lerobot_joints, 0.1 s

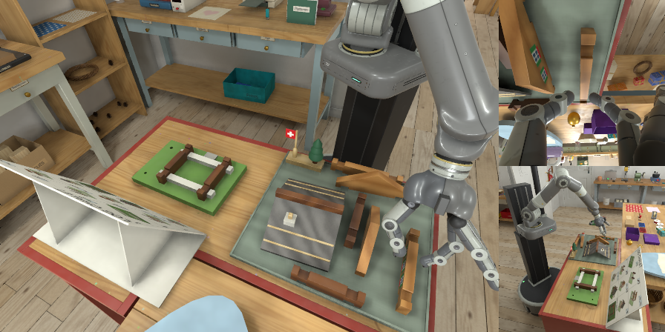R joints -30 42 38 108 -87 38 -9, 414 527 83, 34 26 -90, -52 85 5, 26, tips 0 -26 176, 30 125 157, 0 23 178, -30 125 157. Torso joints 751. Camera 817 610 633, -32 -62 -71, -86 51 -5
{"j1.pos": -29.9, "j2.pos": 42.5, "j3.pos": 38.4, "j4.pos": 108.0, "j5.pos": -86.7, "j6.pos": 38.4, "j7.pos": -9.4, "grip.pos": 17, "thumb_x.pos": 0.0, "thumb_y.pos": -25.7, "thumb_z.pos": 175.9, "index_x.pos": 30.3, "index_y.pos": 124.9, "index_z.pos": 156.6, "middle_x.pos": 0.0, "middle_y.pos": 23.1, "middle_z.pos": 177.9, "ring_x.pos": -30.3, "ring_y.pos": 124.9, "ring_z.pos": 156.7, "t1.pos": 751.5}

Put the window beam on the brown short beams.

{"j1.pos": -31.2, "j2.pos": 43.2, "j3.pos": 37.6, "j4.pos": 108.0, "j5.pos": -88.7, "j6.pos": 37.5, "j7.pos": -7.3, "grip.pos": 17, "thumb_x.pos": 0.0, "thumb_y.pos": -25.7, "thumb_z.pos": 176.0, "index_x.pos": 30.3, "index_y.pos": 125.2, "index_z.pos": 157.1, "middle_x.pos": 0.0, "middle_y.pos": 23.6, "middle_z.pos": 177.2, "ring_x.pos": -30.3, "ring_y.pos": 125.2, "ring_z.pos": 157.1, "t1.pos": 751.5}
